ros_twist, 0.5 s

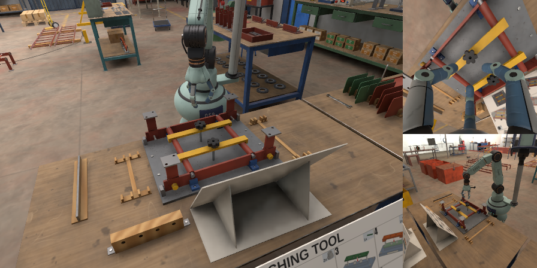R 325 -168 221, 0 0 -100, 95 30 0, 52, tips 0 -34 147, 30 17 146, -29 17 147. Base. Camera 1143 -460 676, -76 28 -58, 37 93 -4

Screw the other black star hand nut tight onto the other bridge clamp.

twist: {linear: {x: 0.000, y: 0.000, z: 0.032}, angular: {x: 0.00, y: 0.00, z: 0.00}}
gripper: {position: 0.052}
thumb: {thumb_x: 0.000, thumb_y: 0.000, thumb_z: 0.000}
index: {index_x: 0.000, index_y: 0.000, index_z: 0.000}
middle: {middle_x: 0.000, middle_y: 0.000, middle_z: 0.000}
cmd_vel: {linear: {x: 0.000, y: 0.000}, angular: {z: 0.000}}
